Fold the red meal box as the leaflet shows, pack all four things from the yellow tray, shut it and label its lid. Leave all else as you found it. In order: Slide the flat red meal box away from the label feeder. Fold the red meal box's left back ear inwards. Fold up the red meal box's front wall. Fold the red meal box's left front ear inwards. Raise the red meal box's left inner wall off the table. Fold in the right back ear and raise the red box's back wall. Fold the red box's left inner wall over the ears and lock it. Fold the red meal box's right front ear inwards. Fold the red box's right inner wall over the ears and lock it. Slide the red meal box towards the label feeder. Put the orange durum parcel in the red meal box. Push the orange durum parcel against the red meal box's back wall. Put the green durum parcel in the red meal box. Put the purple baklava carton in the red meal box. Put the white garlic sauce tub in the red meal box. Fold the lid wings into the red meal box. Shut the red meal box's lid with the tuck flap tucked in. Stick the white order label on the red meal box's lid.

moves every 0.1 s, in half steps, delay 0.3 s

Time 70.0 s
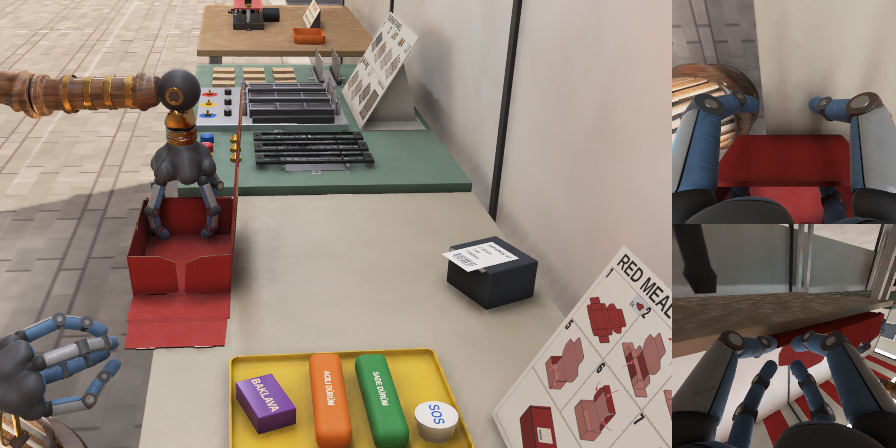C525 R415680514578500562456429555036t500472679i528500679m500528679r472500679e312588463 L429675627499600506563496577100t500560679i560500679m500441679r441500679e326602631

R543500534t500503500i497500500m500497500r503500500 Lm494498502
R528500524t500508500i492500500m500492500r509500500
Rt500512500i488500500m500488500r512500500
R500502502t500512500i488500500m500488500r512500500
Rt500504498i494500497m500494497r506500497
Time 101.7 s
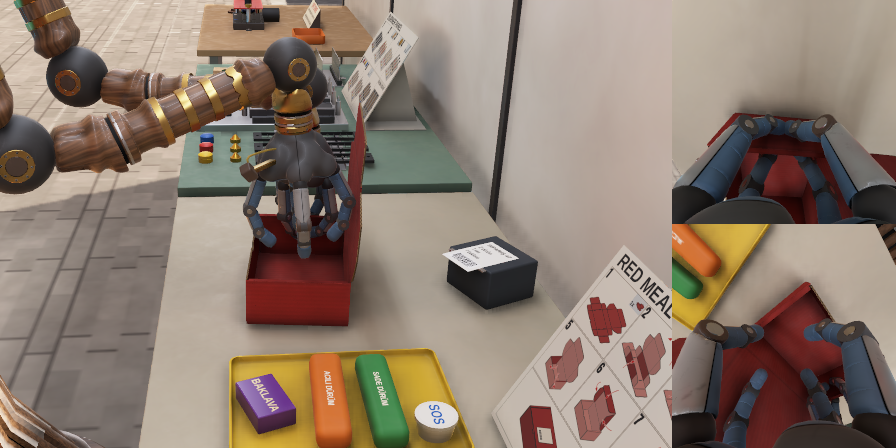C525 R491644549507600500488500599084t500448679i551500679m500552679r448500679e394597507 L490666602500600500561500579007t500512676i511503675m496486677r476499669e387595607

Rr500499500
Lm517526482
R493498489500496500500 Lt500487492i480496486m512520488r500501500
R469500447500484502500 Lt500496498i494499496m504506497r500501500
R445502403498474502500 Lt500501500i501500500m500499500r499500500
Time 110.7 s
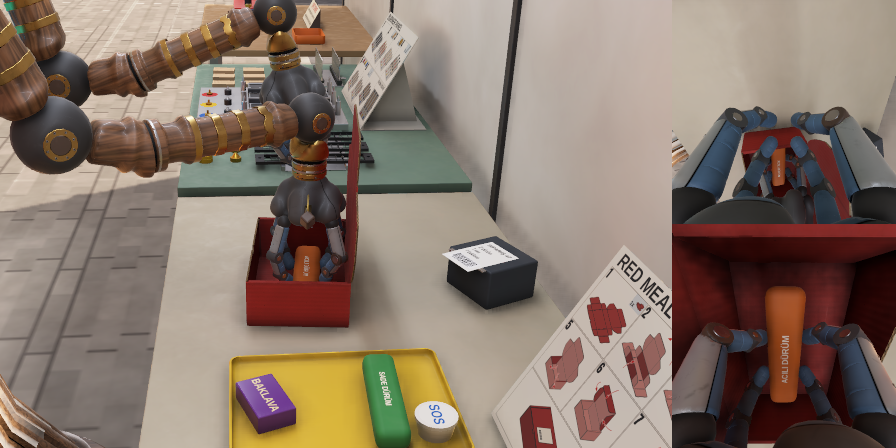C525 R493671568499600500428500570066t500457678i545501679m501543678r457499678e404593516 L490636628521598500568485571035t500527679i528500679m500472679r472500679e376599614

Rt500498500i502499500m499502500r497501500
Rt500497500i503499500m499503500r497501500
Rt500494500i505499500m499505500r494501500
Rt500495500m499505500r496501500
Ri502499500
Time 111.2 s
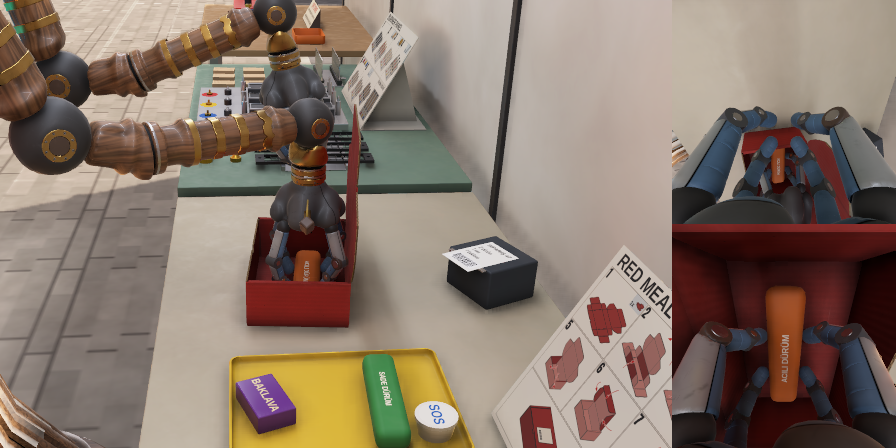C525 R493672568500600500428500570072t500454679i547501679m502546678r454499678e403593515 L490636628521598500568485571035t500527679i528500679m500472679r472500679e376598614

hold
hold
R500498496
hold
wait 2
R494448499
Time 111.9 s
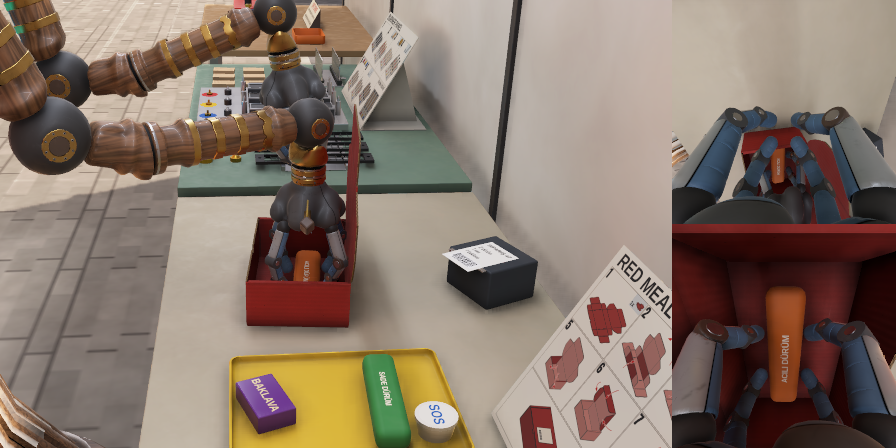C525 R493672568500600500428500570082t500449679i551500679m501551679r449500678e403593515 L490636628521598500568485571035t500527679i528500679m500472679r472500679e376598614

R492398497t500499500m499501500r499500500
R489386493
R482400480500504502500
R472434440500520502500
R465470401498536502500
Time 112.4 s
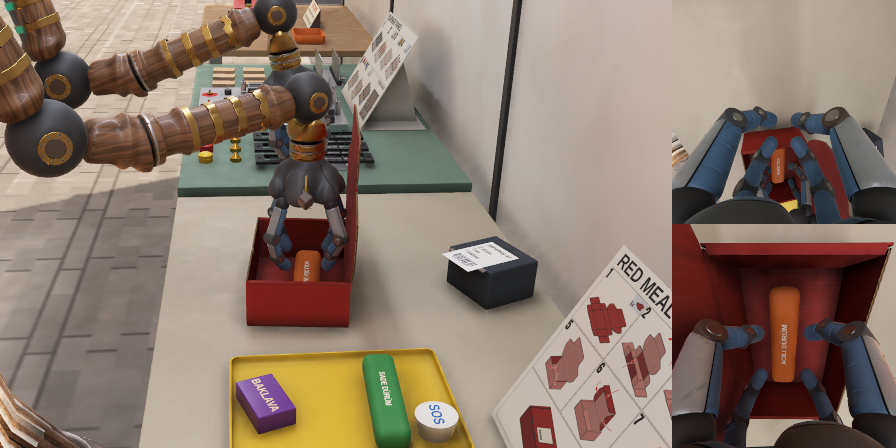C525 R493658568501600500428500570083t500449679i551500679m500551679r449500678e402594514 L490636628521598500568485571035t500527679i528500679m500472679r472500679e376598614

R457490379498544502500
R454494374500544502500
R454496374500544502500
R458496375498544502500 L497500492t500497500i497500500m500503500r503500500
R471496376498546502500 L486508457500500504500t500495500i495500500m500505500r505500500
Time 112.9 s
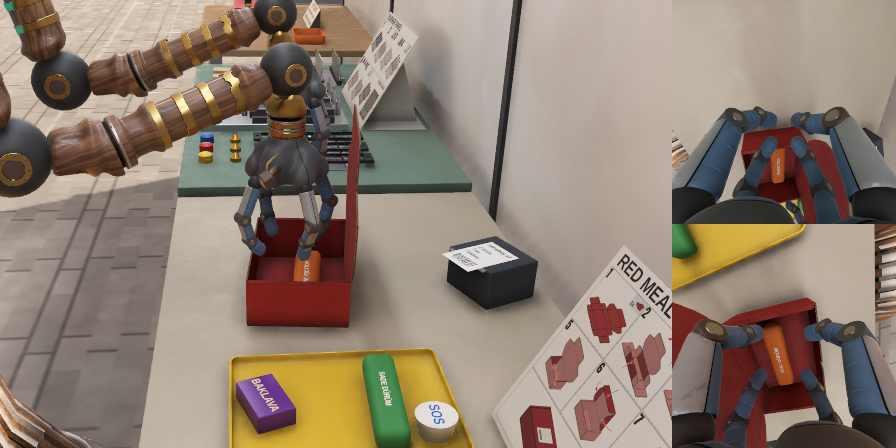C525 R484646546501600500450500587084t500448679i551500679m500552679r449500678e392598506 L490636628521598500568485571035t500527679i528500679m500472679r472500679e376599614

R491496380498546502500 L476518418501500510500t500495500i494500500r506500500
R524498385498546502500 L473520398501500512500t500495500i494500500m500505500r506500500
R554498391498548500500 L476522396501500510500t500495500i494500500m500505500r506500500
R571498393500550500500 L483522397499500510500t500495500i494500500m500505500r506500500
R577500399500550500500 L489522397499500512500t500495500i494500500m500505500r506500500
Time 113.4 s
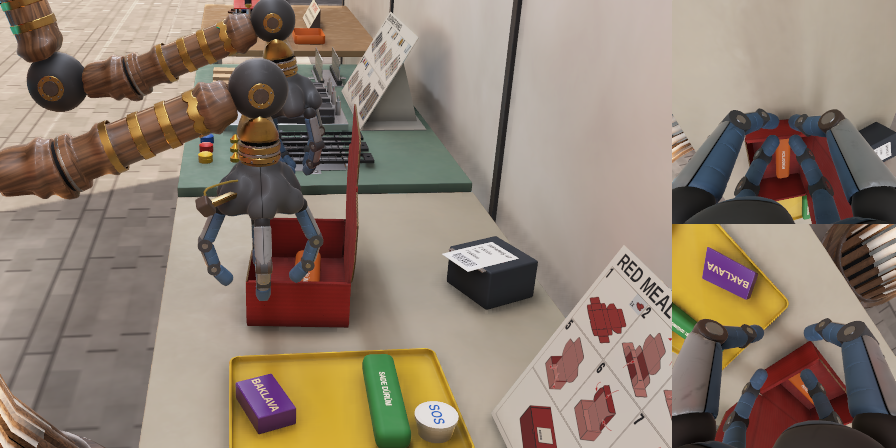C525 R478645512500600500491500600084t500448679i551500679m500552679r449500678e378602497 L486639616516599500569488571026t500522679i523500679m500477679r477500679e375599612

R582500408498550500500e587478508 L493522396499500512500t500495500i494500500m500506500r506500500
R589500422498548498500e593470510 L495522396499500510500t500495500i493500499m500506500r507500499
R602504455498542498500 L495522396497500510500t500494500i493500499m500506500r507500499
R609508482496536498500 L495518404497500510500t500494499i493500499m500506499r506500499
R591506502496526498500 L497510442t500494499i494500499m500507499r506500499
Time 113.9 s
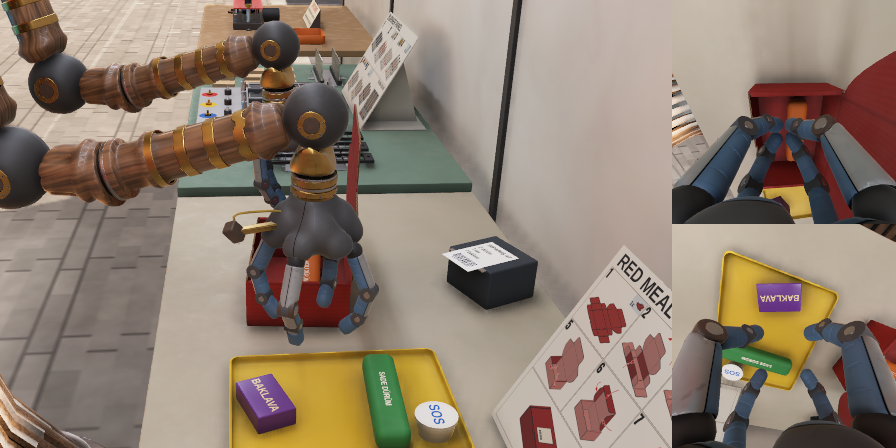C525 R499645485499600501538499593084t500448679i551500679m500552679r449500678e396598497 L483645587506600501570495572011t500515679i515500680m500484679r485500680e378598607

R563502508498516496500 L498502480t500494499m500508499r506500499
R529498507498508496500 Lt500494497i492500496m500508496r508500496
Lt500493496i490500495m500509495r509500495
Lt500492496m500509495r510500495
R498500502 Lt500493497
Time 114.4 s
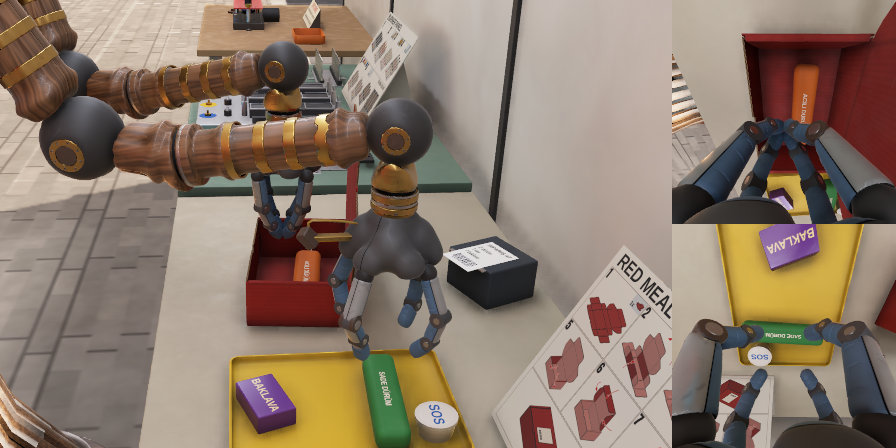C525 R523647481499600500560500580084t500448679i551500679m500552679r449500678e420587499 L482649569500600500570500572004t500511681i511500681m500488682r489500681e384595601

R500500502
Lm501509495r509500495
R500498504 L500498504
Lt500494496i491500495r508500495e505498491
R498496504
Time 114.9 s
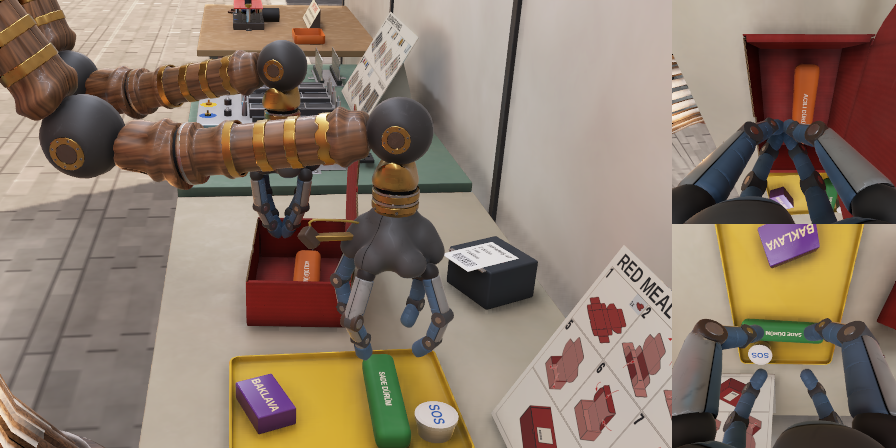C525 R523647481500600500561500580084t500448679i551500679m500552679r449500678e420587499 L482649570500600500570500572003t500510681i511499681m500488681r489499681e384596602

hold
Li492500496r508499496
Li492499496m500508496
R503516490500504500500 L498522500t500495497
R511550467500510500500 L497562494r507499496
R512578461500510500500 L497586492m500508495
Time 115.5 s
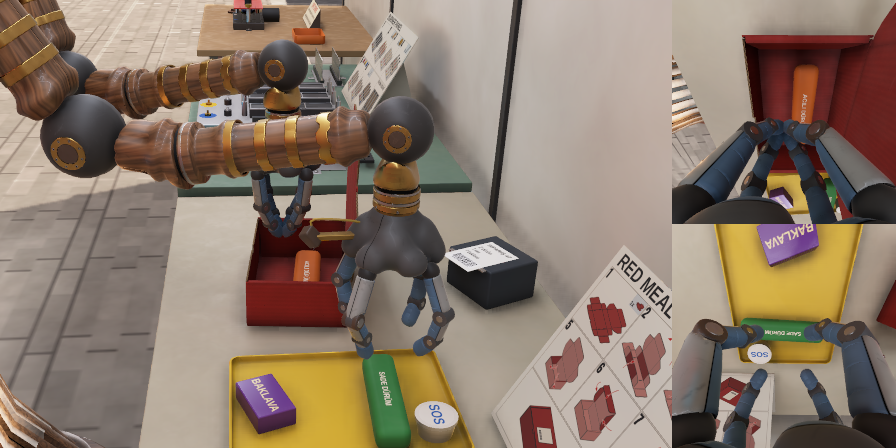C525 R523647481500600500561500580084t500448679i551500679m500552679r449500678e420587499 L482649570500600500570500572003t500510680i511499681m500488681r489499680e383596601

R506590477 L497588492r507500496
R499582494 L497570494t500496497i494500496m500506496r506500496
R496560502 L498544498t500501498i500500497m500501497r500500497
R496534502t500505500i495500500m500496500r504500500 L498520502t500504499i504500498m500498498r496500499
R490528503t500500501i499501500r500501502 L502510504t500511500i511500499m500491499r489500500
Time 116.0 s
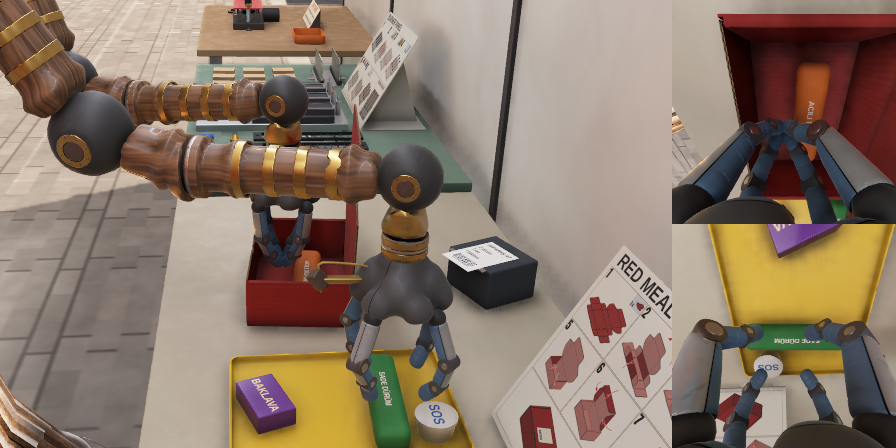C525 R526663475499600500565500576084t500448679i551500679m500552679r449500678e424585496 L483666568500600500570500572003t500511680i511499681m500488681r489499680e383596601

Rt500499500m500496500 L508504501t500506500i506499500m499496500r492501501
Rm500496500 L510502499t500509500i509500501m499491500r486501502
Ri501500500m500496501 L508502499m500495500r489501502
Rm500496500r494501504 L506500501t500511500i509501500m500491500r482502502
R488510505m500495500 L506500501t500507501i505501500m500495501r485502503
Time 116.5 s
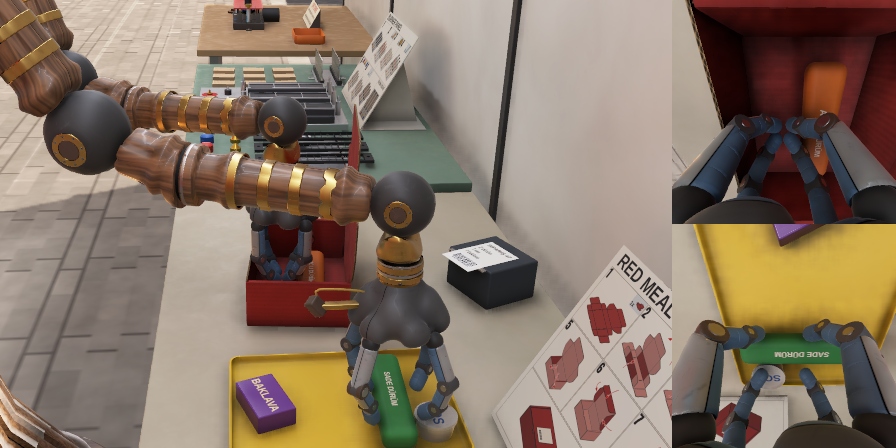C525 R527669474503600498565500576080t500449679i550500679m500548679r452499675e423585496 L483672568500600500570500572017t500518678i518499678m500482679r485499677e384595601

R488488505m500494500 L508502499t500509501i509500500m500491500r482502502
R492454503i499500500m501499500 L506500499t500504500i506500500m500494500r486502502
R496412500t500503499i494500498m501496498r502501500 L504500502t500509500i510500500m500490500r480502502
R496408500t500507498i489500497m500492497r509501498 L502500502t500511500i512501500m501488500r478501501
R494442503t500509498i487500497m500489496r512500497 L500500502t500515500i516501500m501485500r474501500
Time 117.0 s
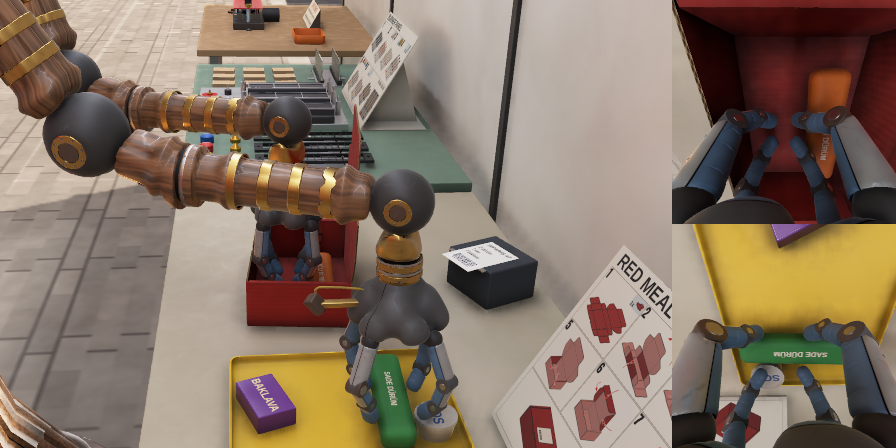C525 R526668475502600498565500576075t500448679i551500679m499542679r449499678e423586496 L485672568501600499570500572037t500529679i527499679m499473679r472500677e385595600

R496476502t500502501i499500501m500498501r502500501 L500500500t500515500i517500500m500483500r473500498
R498492502t500501502i500500503m500500503r501500502 Li512500500m501483500r477501499
Rt500501502i500500502m500501503r501500502 Li508500500m501486500
Rt500504501i497500501m500497501r504500501 Li505500500m502489500r488503501
Rt500505500i495500500m500495500r505500500 Lm503491500r490505502
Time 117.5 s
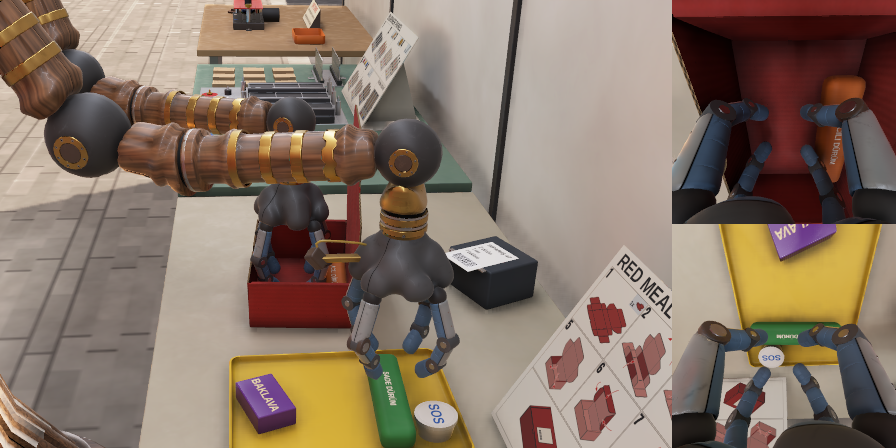C525 R526652475500600500565500576058t500456677i540500677m500533676r456500677e423586496 L486672568501600499570500572072t500548679i546500679m499456679r446500677e386595600

Rt500506500i495500500m500494500r505500500 Lm504493500r492505503
Rt500506500i494500500m500494500r506500500 Lm504494500r493506503
R496496502t500506500i494500500m500494500r505500500 Lm505495500r495507503
Rt500506500i495500500m500494500r506500500 Lr496508502
Rt500506500i494500500m500494500r506500500 L496500502502500500500i499500500r497508502
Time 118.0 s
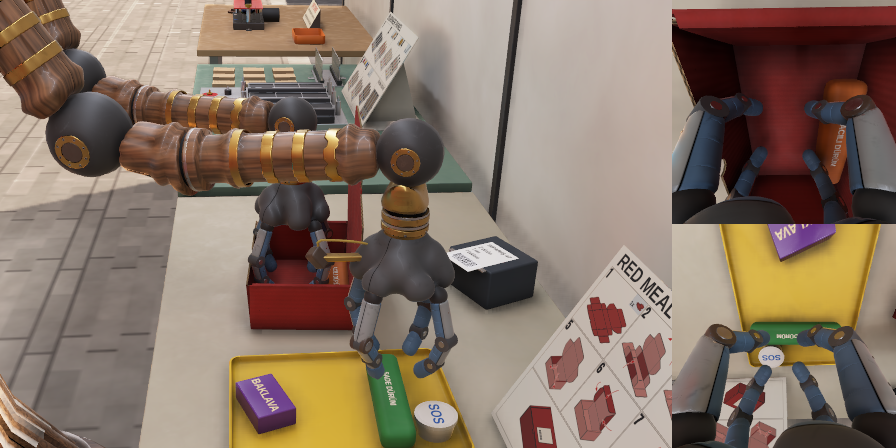C525 R526652475500600500565500576051t500460679i538500679m500531679r460500679e423585496 L486672568500600499570500572087t500553679i554500679m498446678r440497677e387594600

Rt500506500i494500500m500494500r506500500 Lm505495501r498509502
R496498500t500506500i494500500m500494500r506500500 Li498500500m505496501r499509502
Rt500506500i494500500m500494500r506500500 Lr500509501
Rt500506499i494500499m500493499r506500499 Lr500509500
Rt500506499i494500499m500493499r506500499 Lm504497500r500509500
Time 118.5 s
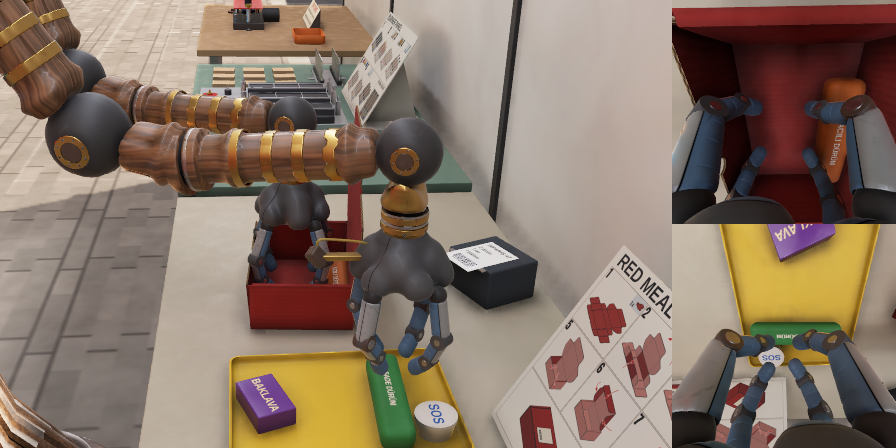C525 R526652475500600500565500576033t500470679i530500679m500522680r468500679e423585496 L487672568500600499570500572087t500553679i554500679m499446678r442497680e387594600

Rt500505500i494500500m500494500r506500500 Lr500509499
Rt500504500m500494500 Lr500508499
Rt500504500i495500500m500494499r505500500 Lm503498500r500508499
Rt500505500i494500500m500494499r506500500 Lr499507500
Ri494500500r506500500
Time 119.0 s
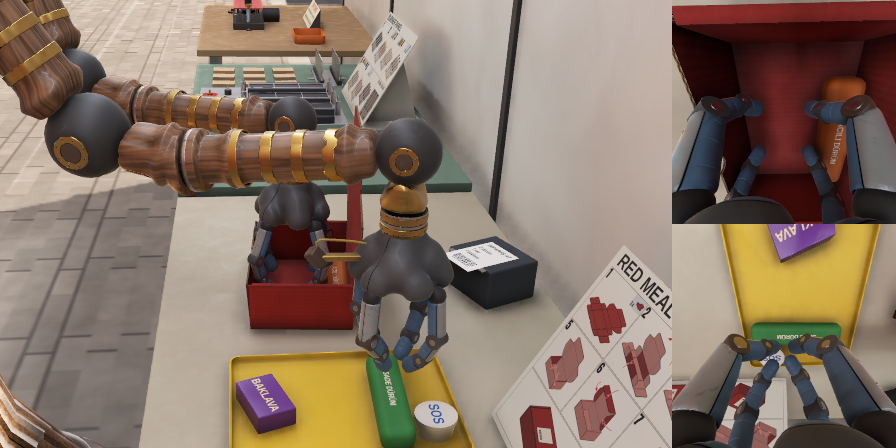C525 R525652475500600500565500576015t500479679i521500679m500513679r477500679e423586496 L486672568500600499570500571087t500553679i553500679m501446679r445500680e387594600

Rt500505500i494500500r506500500 Lr498505500
Rt500505500i493500499r506500499 Lm502499500
Rt500505500i492501499r507500499
R499498510t500495500i503501499m500510500r498500499 L498486504t500495500i495500500m500505500r504500500
R498498526t500487501i511501499m500516500r492500499e505496516 L502454504m499505500r505499500
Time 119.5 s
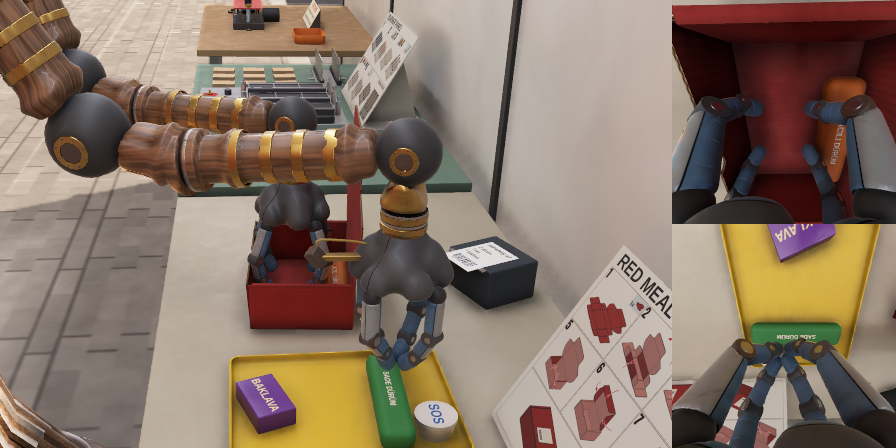C525 R525652475500600500565500576002t500485679i515499680m500507679r484500680e423586496 L486672568500600499570500572087t500553679i553500679m501446679r448502679e387594600

R497498538t500485500i516500499m500519499r485500499 L504420502t500499500i499500500m499501500r501497500
R496498543t500483500i518500499m500520500r482500500 L502398504t500497499i494500498m499506498r506498498
R496498543t500483499i518500499m500520500r481500500 L498400522500500498500t500493498i490500497m500511497r510499497
R498498542t500482499i519500499m500520500r481500500 L497424560500500496500t500496500i496500500m500504500r504499500
R499498532t500483500i519500500m500519500r482500500 L497452597501500492500t500493501i495500501m500506501r506499501
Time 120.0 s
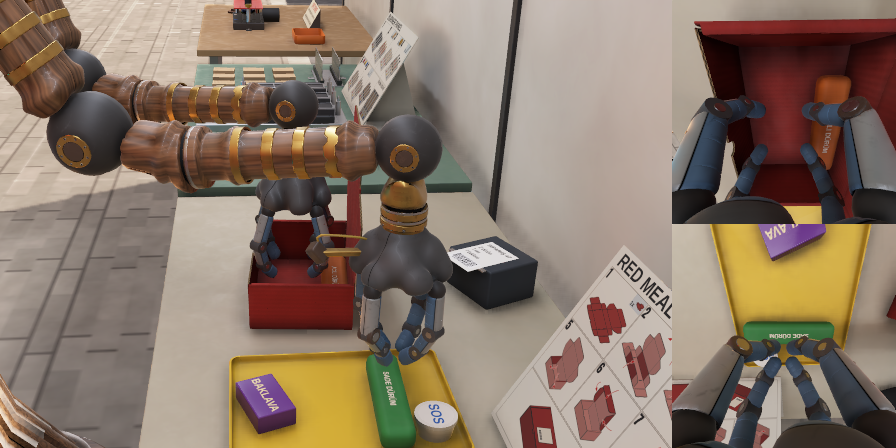C525 R526652480500600500565500576024t500477680i522500680m500520679r479500679e423586499 L487662568501600500570500572079t500548679i549500679m500450679r451501679e387594600

R497498516 L497468621501500490500t500491502i492500502m500508502r508500502
R499498506t500494500 L498474629501500488500t500489501i490500501m500510501r510500501
L500476631501500488500t500488500i489500500m500512500r511500500
L502476630501500488500t500494500i495500500m500506500r505500500
L504474628501500488500t500496500i495500500m500506500r505500500
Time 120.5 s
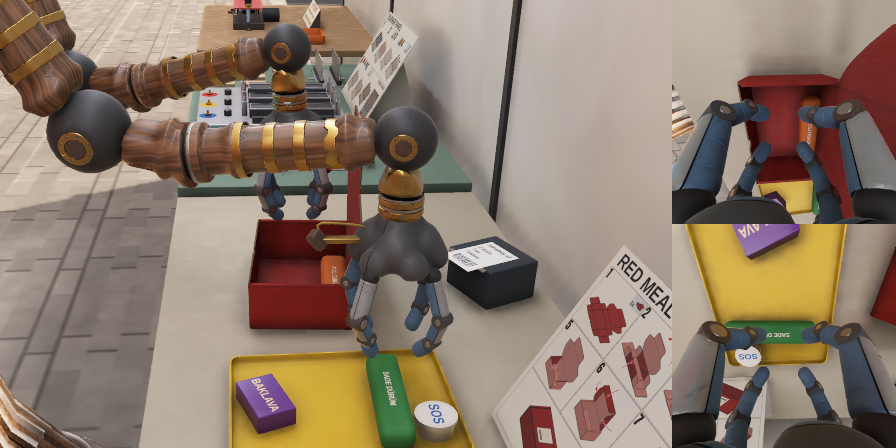C525 R525652488500600499565500576078t500451679i548500679m500548679r452500679e422586502 L487644587507600500570495572060t500539679i540500678m500459679r460500679e382597606

L504478612501500488500t500497499i497500499m500504499r503500499
L503484580501500492500t500494498i492500497m500508497r508500497
L502490546502498496500t500499500i499500500m500501500r501500500
L499494516502498498500t500502501i500500501r500500501
Lt500503501
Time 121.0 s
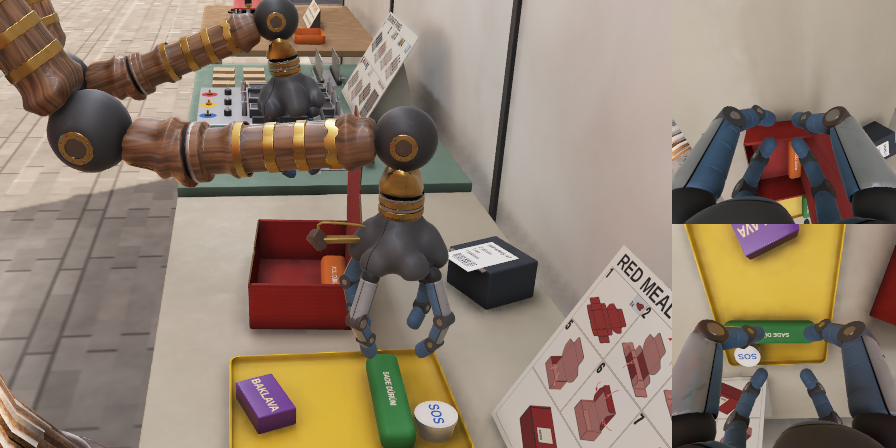C525 R526652488500600500565500576082t500449679i551500679m500551679r450500679e422586502 L489637621519598499569487571038t500528679i530500679m500471679r470500679e376599613

hold
hold
hold
hold
hold
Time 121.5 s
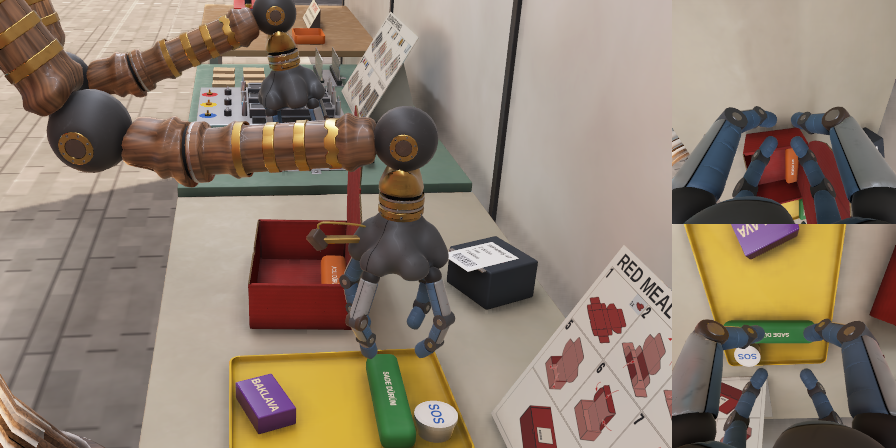C525 R526652488500600500565500576082t500449679i551500679m500551679r450500679e422586502 L489636627521598500568486572036t500528679i528500679m500472679r472500679e376599614

hold
L498498498
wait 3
R496542498
R496584496
R496588496
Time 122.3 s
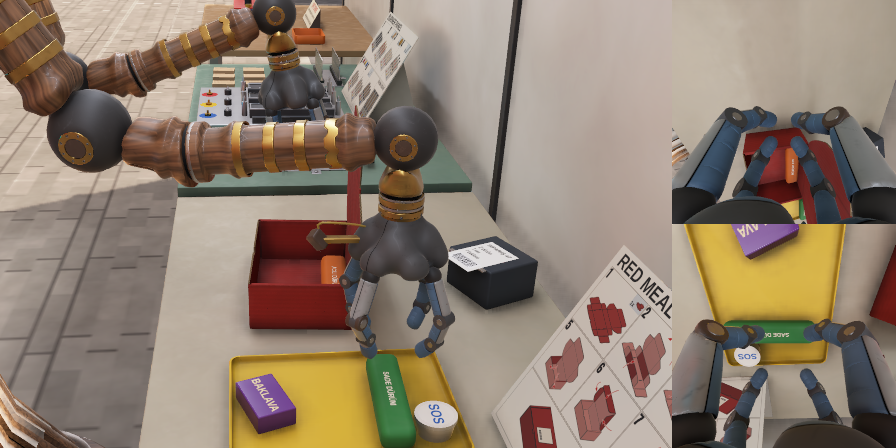C525 R526652488500600500565500576082t500449679i551500679m500551679r450500679e422586502 L489636627521598500568485572036t500528679i528500679m500472679r472500679e376599614

R498568498t500503500i498500500m500498500r503500500
R496540498t500505500i495500500m500496500r505500500
R496516500t500499500m500496500
R498504502t500498500i495500500m500496500r505500500
Ri499500500m500496500r505500500
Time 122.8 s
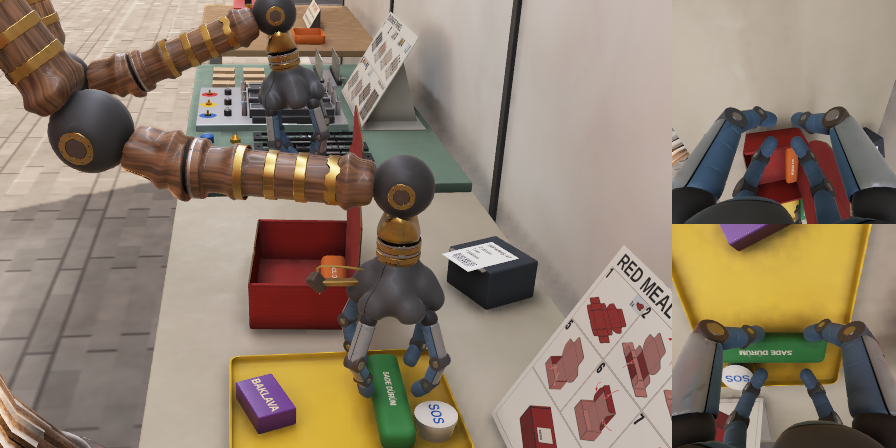C525 R525670488499600500565501576081t500450679i551500679m500551679r450500679e423585500 L489636627521598500568485572036t500528679i528500679m500472679r472500679e376599614

Ri501500500m500496500r500501500
R498496500m500496500r499500500
R498488500t500501500i498501500m500499500r502500500
R498474500t500504499i493501498m501495498r508500498
R496440500t500507498i488501497m501491497r512500496
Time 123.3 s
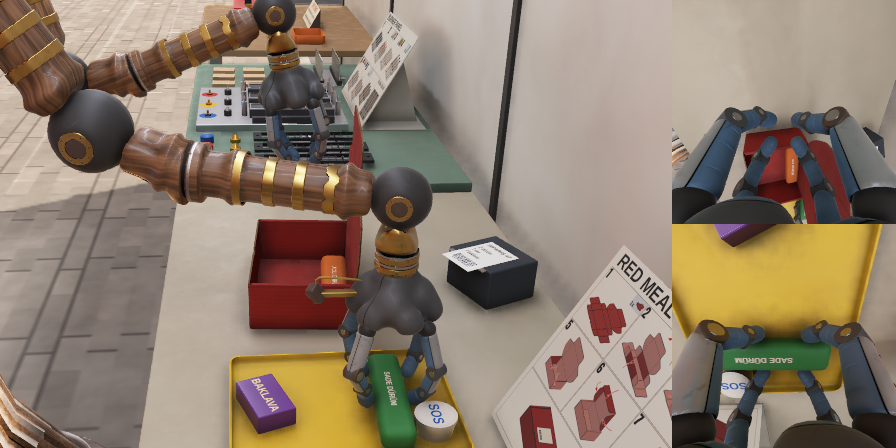C525 R525672488500600500565500576076t500450679i547499679m499545679r455500679e422586500 L489636627521598500568485572036t500528679i528500679m500472679r472500679e376599614

R498412500t500508498i487501496m501489496r513500496
R498412500r509499497
R498434500r505499498
R500466500
R500488500
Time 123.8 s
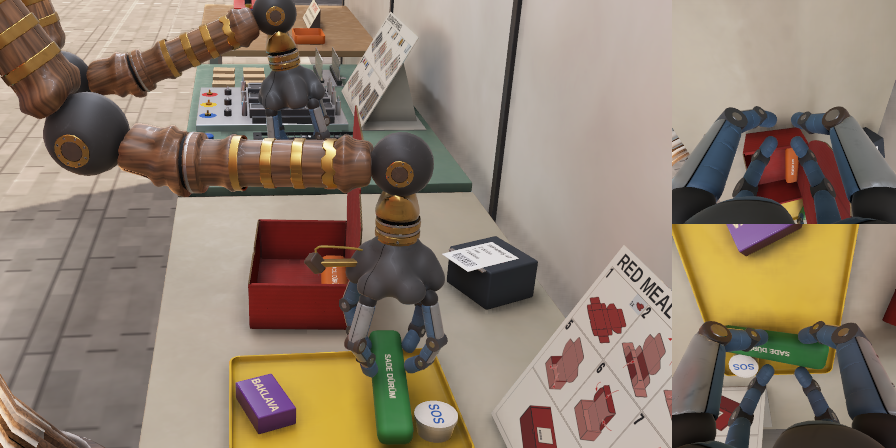C525 R525658488501600500565500576064t500457677i542497678m496540677r466501676e421587500 L489636627521598500568486572036t500528679i528500679m500472679r472500679e376599614

hold
hold
hold
hold
hold
hold
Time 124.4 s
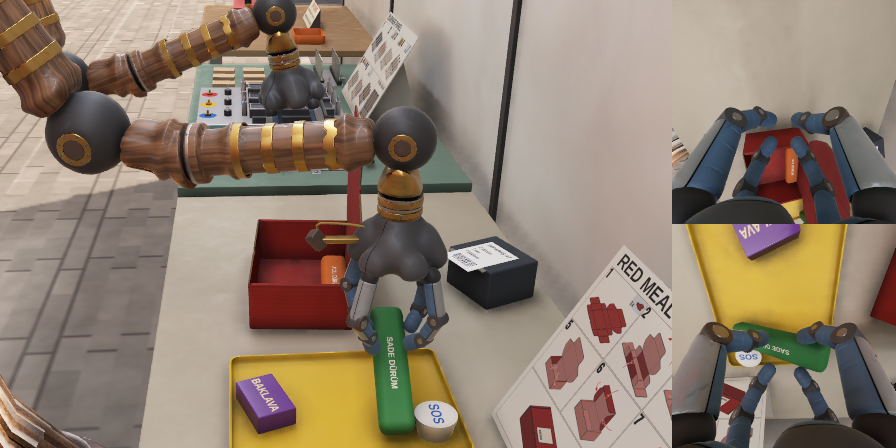C525 R525652488500600500565500576062t500459677i541496678m496540677r469500675e421586501 L489636627521598500568485572036t500528679i528500679m500472679r472500679e376599614

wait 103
R497520512t500497501i496504499m504497499r496500502
R496542522t500499500i493504498m504494498r499500501
R494550525m504493497
R496548522t500501499i492504497r502500499
R496546520m504493498
R497542514
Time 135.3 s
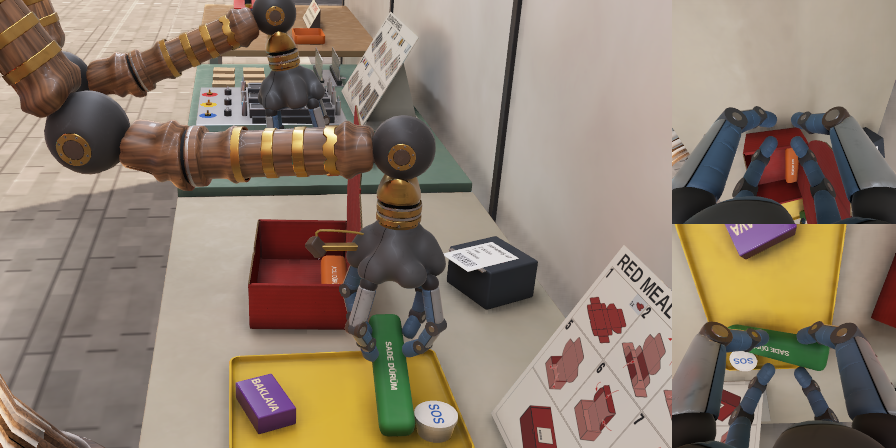C525 R525657490500600500565500576064t500457677i542496678m496540677r467500676e421586501 L489636627521598500568485572036t500528679i528500679m500472679r472500679e376599614

R497534508t500498501i499503499m504499500r495500501
R497526506t500493502i507503501m503508501r485501504
R496526504t500491502i512504502m503515502r479502506
Rt500491502i512504502m502516503r476503508
R498520500i510504501r472504509
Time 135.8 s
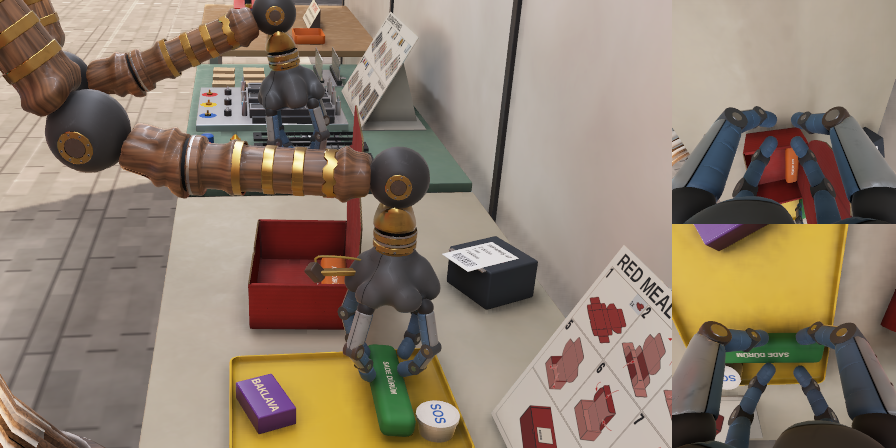C525 R525668494500600499565501576062t500457677i541496677m497538676r469498673e421586502 L489636627521598500568485572036t500528679i528500679m500472679r472500679e376599614

R496520498t500498500i504502500m500504500r468505510
R495520490i500501500r464506511
R496522480r460507512
R497524466i499499500r458507511
R492526459r462500508
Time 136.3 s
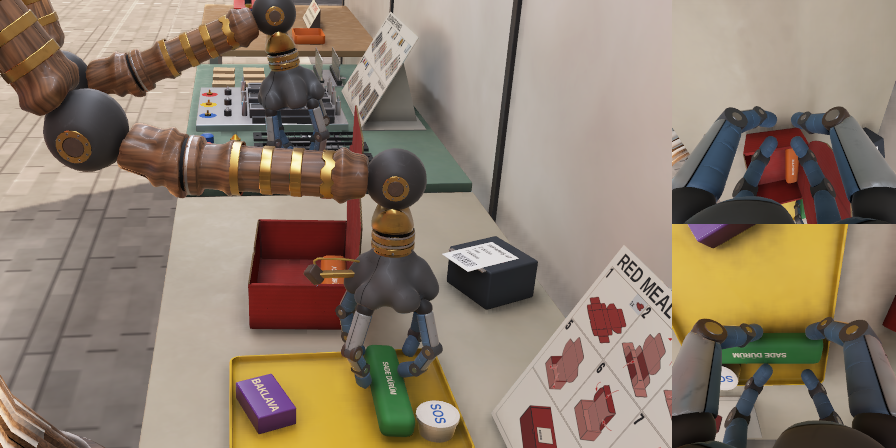C525 R525669495502600498565501576088t500446679i555501679m500554679r466495670e421586502 L489636627521598500568486572036t500528679i528500679m500472679r472500679e376598614

R499504470i499500500m500499500r504498499
R497494486t500501500r519496497
R496494496r521497497
Rr512498498
hold
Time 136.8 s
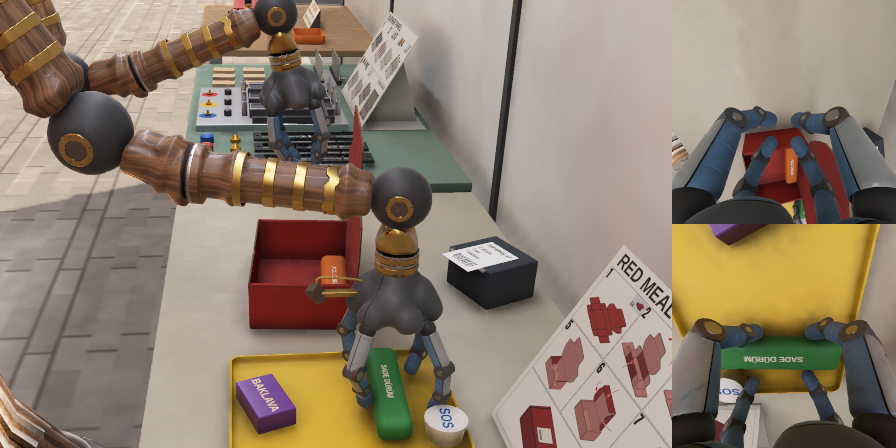C525 R526673488500600500565500576089t500446679i554500679m500554678r425503682e422586500 L490636627521598500568486572036t500528679i528500679m500472679r472500679e376599614

hold
R498500496t500503500i497500500m500498500r502500500
R497500494t500505500i495500500m500496500r505500500
R497500494i495500500
R498498496t500499500i495500500m500496500r505500500
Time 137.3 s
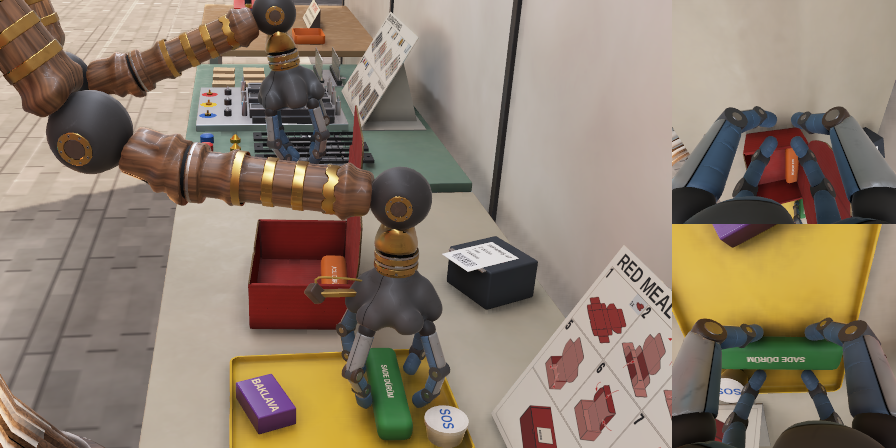C525 R525672488500600500565500576087t500447679i553500679m500554678r446500679e422586499 L489636627521598500568486572036t500528679i528500679m500472679r472500679e376599614

Rt500498500i495500500m500496500r505500500
Ri495500500m500496500r505500500
Ri499500500m500496501r505500500
R498496500i501500500m500496501r505500500
R498488500t500503499i495500498m500497499r503500499
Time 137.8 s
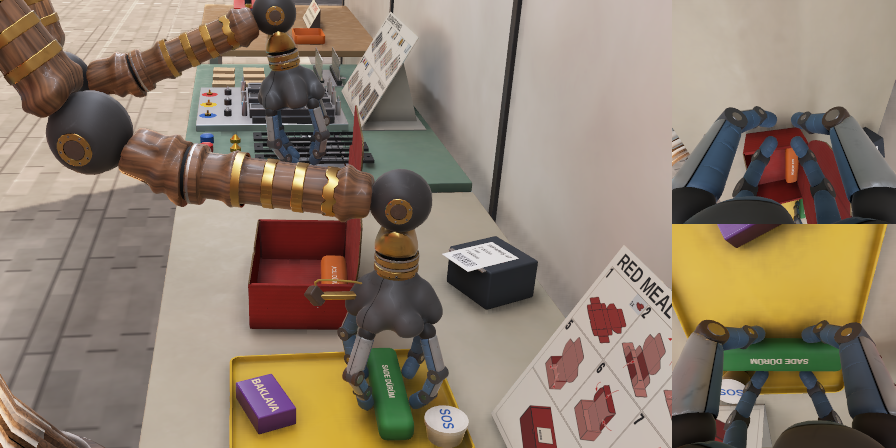C525 R525673487500600500565500576079t500449679i547500679m500548678r452500679e422586499 L489636627521598500568485572036t500528679i528500679m500472679r472500679e376599614

R496476500t500506498i489500497m500493497r507500497
R496448500t500509498i485501496m501490496r510500496
R498420500i488502496
R500412500t500505499i490503497r509498497
R498424502
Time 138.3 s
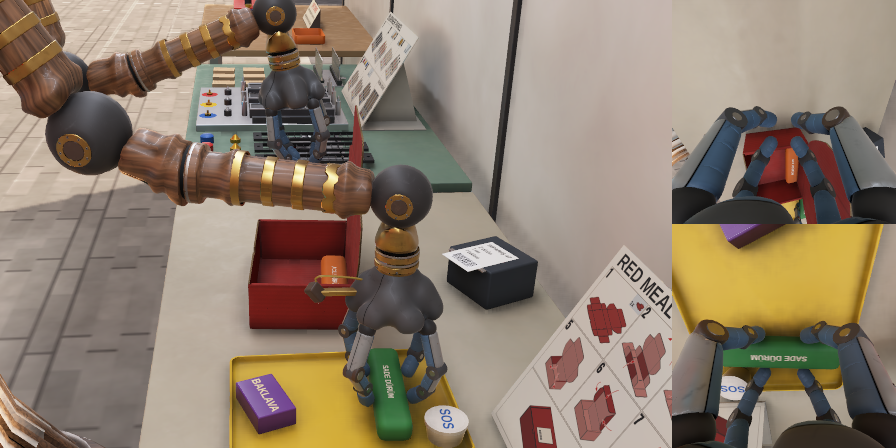C525 R525670487500600500565500576074t500451678i544499679m499544678r457500678e422586499 L489636627521598500568486572036t500528679i528500679m500472679r472500679e376599614

R498454502
Ri490504497
Rm503492497
hold
R490492501
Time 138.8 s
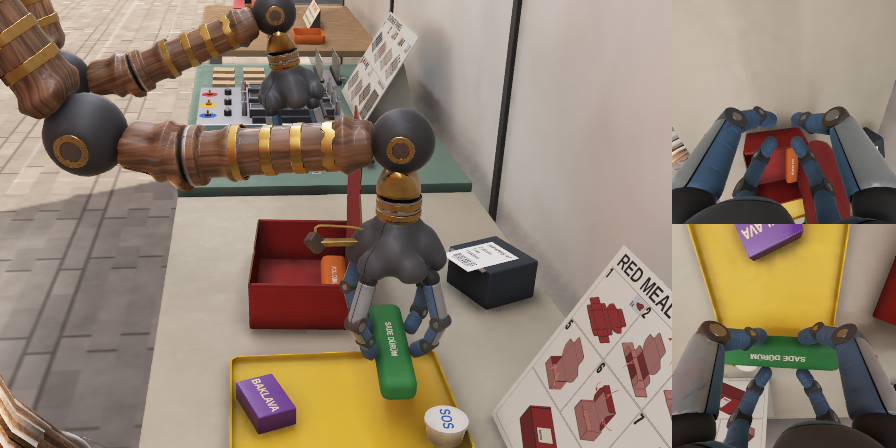C525 R525652487500600500565500576070t500454678i542498678m498543678r458501678e421587500 L489636627521598500568486572036t500528679i528500679m500472679r472500679e376599614

R444480501
R396470503i490505497r509497497
R377468513500502500500m504492498r509496497
R382470527i490506497
R401482559
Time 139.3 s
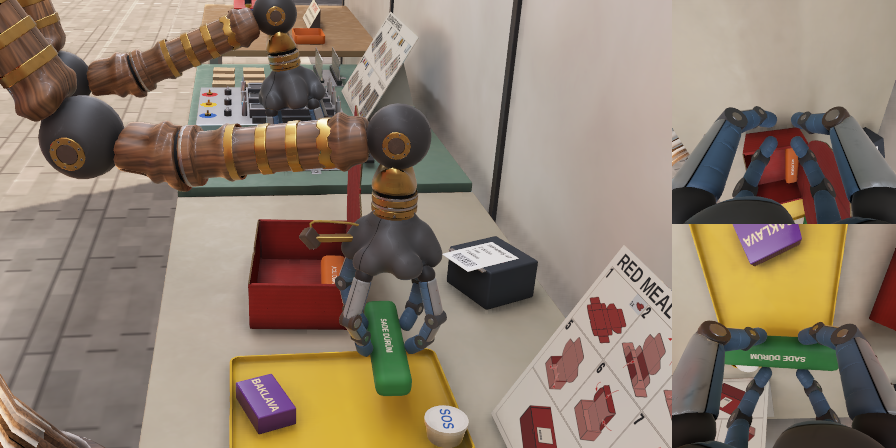C525 R521650487500600500565500576070t500454678i542498678m498543678r458501678e416589500 L490636627521598500568486572036t500528679i528500679m500472679r472500679e376599614

R422492591i490506496
R434498608
R440500616500502502500
R457500620
R477500625502502502500
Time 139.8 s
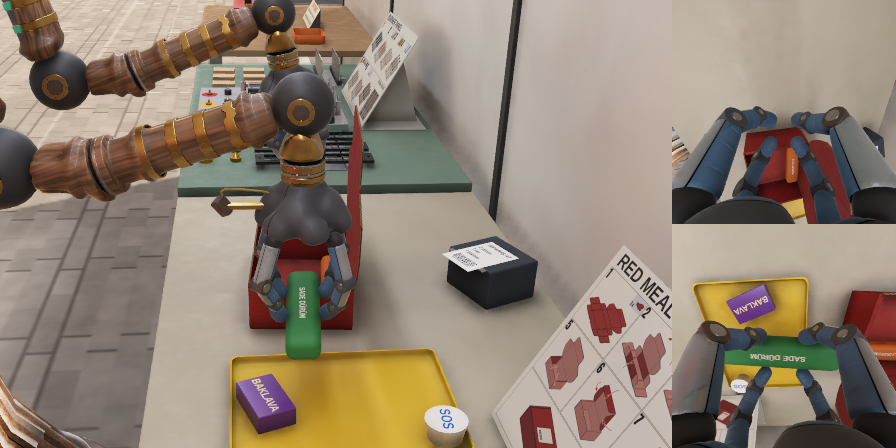C525 R492644499501600499566500575070t500454678i542499679m498543678r458501678e390599499 L489636627521598500568485572036t500528679i528500679m500472679r472500679e376599614

R498500629
R512498631
R516498631i490507496m505492497
R516500627502500500500e545480556
R512510613
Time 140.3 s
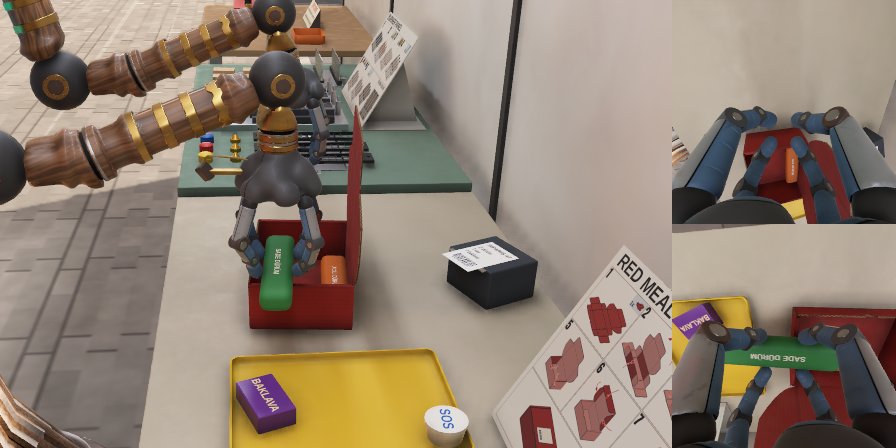C525 R483645532500600499567500574070t500454678i542499678m498543678r458501678e386600503 L489636627521598500568485572036t500528679i528500679m500472679r472500679e376599614

R509524596
R505554554
R501580516
R500590496
R499584494t500503499i493504498m504494499r507497498
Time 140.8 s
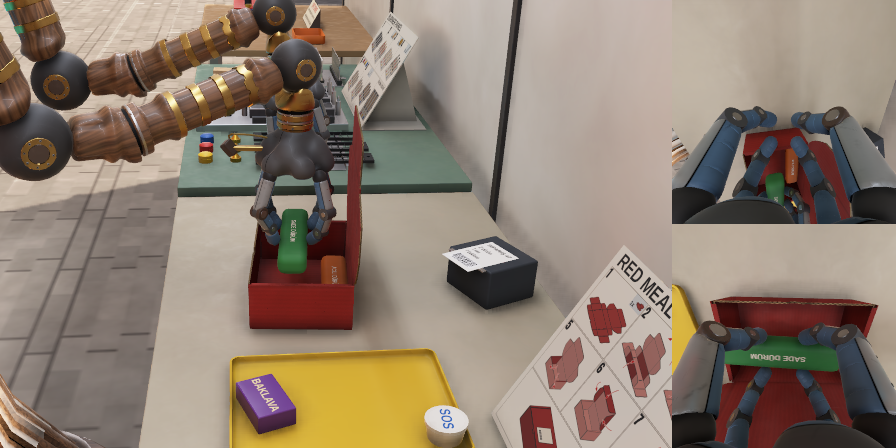C525 R488648565500600499567501574070t500454678i542499678m498543678r458501678e397595516 L489636627521598500568485572036t500528679i528500679m500472679r472500679e376599614

R497560494t500501499i497502499m501498499r502499499
R498532496t500499500i501500500m500501500r499500500
R498510496t500498500i501500500m500501500r499500500
R498504496t500498500i502501500m500502500r498499500
Rt500497500i502501500m501503500r497499500
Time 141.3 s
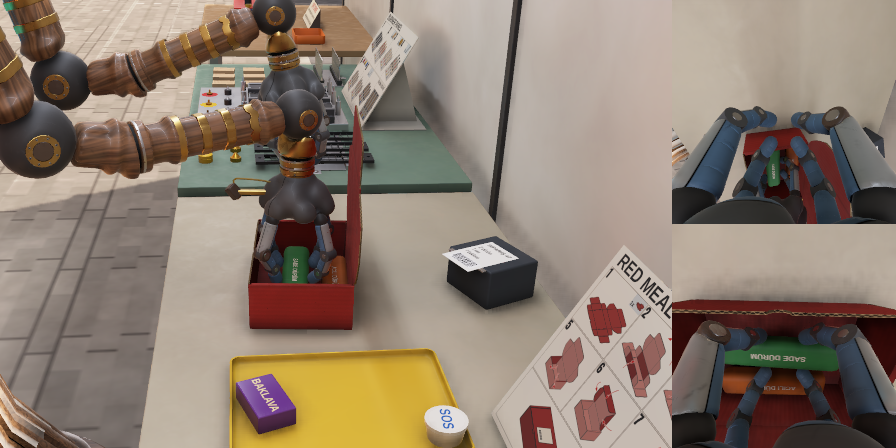C525 R488670568499600499567501574071t500454678i543499678m498544678r458501678e397595516 L489636627521598500568486572036t500528679i528500679m500472679r472500679e376599614

Rt500497500i503501499m501504500r496499500
Rm501505500r495499500
Ri502501500m500506501r494499501
R500498496t500499500i504501500m500509501r490499501
R500482496t500498501i506500501m501511502r487499503
R500460496m502511502r486499503
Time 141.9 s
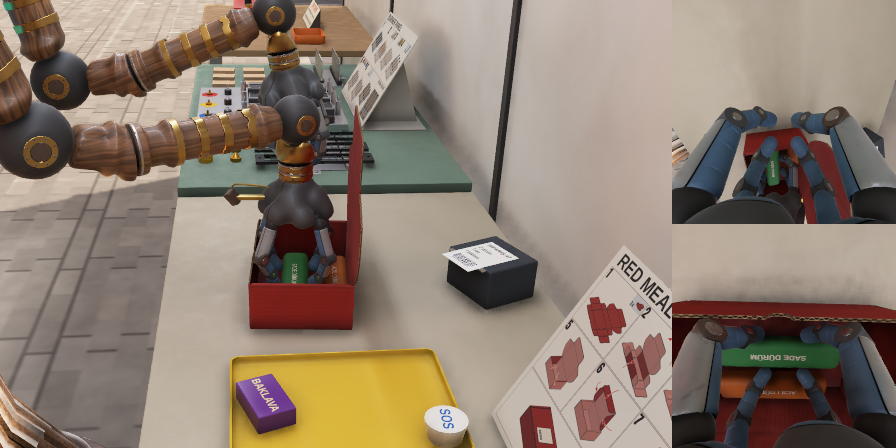C525 R488671568501600500567500574076t500449678i547499678m498545677r457501677e397595516 L489636627521598500568486572036t500528679i528500679m500472679r472500679e376599614

R500424498m502505501r493500501
R497398494500502500500t500497500i505500500m501502500
R493406470500512500500t500494500i506500500m500502500r499500499
R489432441500522502500t500495500
R483462405500534502500r499500500
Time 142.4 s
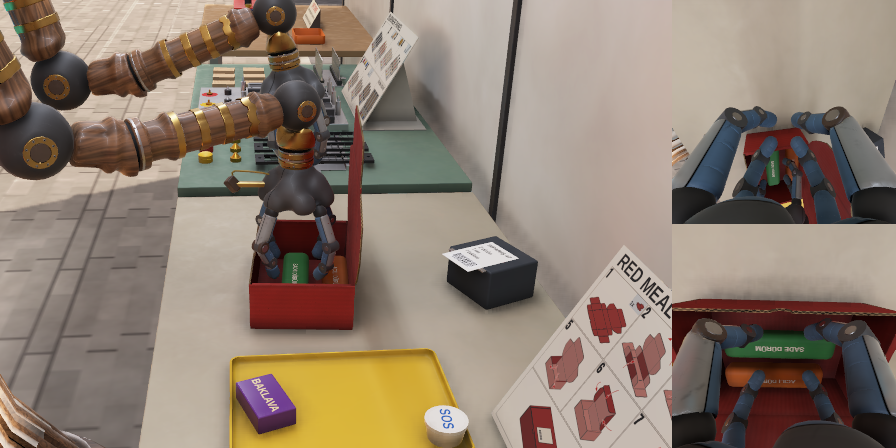C525 R488662567501600500567500574090t500447679i552500679m500557679r442500680e397595516 L489636627521598500568486572036t500528679i528500679m500472679r472500679e376599614

R479484379500544502500
R478494367500550502500
R478496367498550502500
R480496367498550502500
R480496369498550500500
